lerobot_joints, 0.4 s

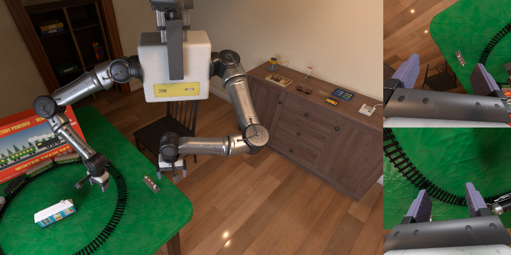R joints 15 71 -72 111 36 -58 89, 253 -429 154, 1 -16 -99, -53 -84 13, 64. L joints 66 12 -90 108 -114 93 -85, 378 -46 363, 0 0 -100, 0 -100 0, 94. Torso joints 658. Base. Camera 991 -19 1151, -75 7 -66, 10 100 0
{"right_j1.pos": 15.0, "right_j2.pos": 71.3, "right_j3.pos": -71.5, "right_j4.pos": 110.9, "right_j5.pos": 35.9, "right_j6.pos": -58.4, "right_j7.pos": 89.1, "right_grip.pos": 68, "left_j1.pos": 65.9, "left_j2.pos": 12.0, "left_j3.pos": -89.8, "left_j4.pos": 108.0, "left_j5.pos": -114.0, "left_j6.pos": 92.6, "left_j7.pos": -84.6, "left_grip.pos": 100, "t1.pos": 658.4, "forward.pos": 0.0, "left.pos": 0.0, "turn_left.pos": 0.0}

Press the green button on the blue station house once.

{"right_j1.pos": 21.6, "right_j2.pos": 71.3, "right_j3.pos": -69.9, "right_j4.pos": 96.9, "right_j5.pos": 55.2, "right_j6.pos": -61.9, "right_j7.pos": 83.7, "right_grip.pos": 68, "left_j1.pos": 65.9, "left_j2.pos": 12.0, "left_j3.pos": -89.8, "left_j4.pos": 107.9, "left_j5.pos": -114.0, "left_j6.pos": 92.6, "left_j7.pos": -84.6, "left_grip.pos": 100, "t1.pos": 658.7, "forward.pos": -0.1, "left.pos": -0.1, "turn_left.pos": 0.0}
